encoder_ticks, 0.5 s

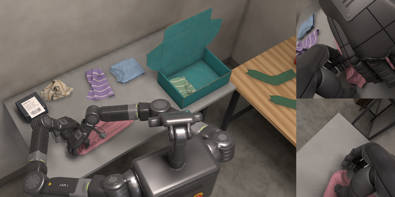R joints 77 -18 -87 51 96 -58 -42, 407 266 35, 1 -3 -100, -24 97 -3, 41, tips 15 19 124, 21 74 126, 4 75 125, -12 75 122, -28 77 109. L joints 62 54 -63 78 107 -68 -64, 510 284 35, 1 -3 -100, -24 97 -4, 40, tips 15 -19 124, 21 -75 125, 4 -74 125, -13 -75 122, -28 -77 109. Torso joints 285. Base. Camera -451 368 1560, 53 -28 -80, -42 -91 3
2920,1844,1054,2628,3138,1387,1570,41,15,19,124,21,74,126,4,75,125,-12,75,122,-28,77,109,2750,2664,1336,2936,3264,1280,1319,40,15,-19,124,21,-75,125,4,-74,125,-13,-75,122,-28,-77,109,285,0,0,2048

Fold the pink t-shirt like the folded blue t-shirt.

2897,1831,1046,2598,3129,1392,1552,41,15,18,124,21,74,126,4,75,125,-12,75,122,-28,77,109,2721,2659,1338,2926,3266,1300,1297,40,15,-19,124,21,-75,125,4,-74,125,-13,-75,122,-28,-77,109,285,0,0,2048
